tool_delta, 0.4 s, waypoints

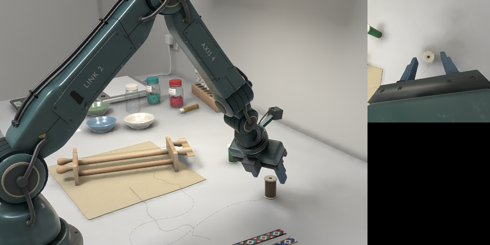R 168 529 1055, 33 82 47, 82 0 -58, 57. Camera 1392, -2 35 94, 100 5 0

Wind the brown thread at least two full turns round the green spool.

R501500530500500500500
